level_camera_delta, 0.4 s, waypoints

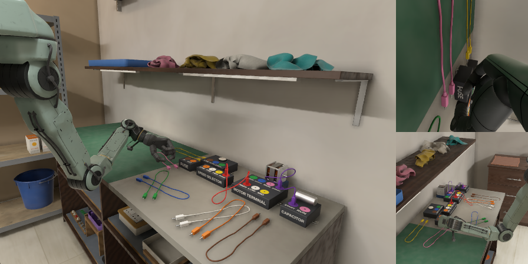R -131 427 1098, 54 57 -63, 76 0 65, 10, tips 22 36 128, 23 77 130, 8 52 89, -13 48 79. Base. Camera 468, 1 25 97, 100 -3 0

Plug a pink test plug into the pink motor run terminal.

R498507500501499502500t500500500i500500500m500500500r500500500 B500500500
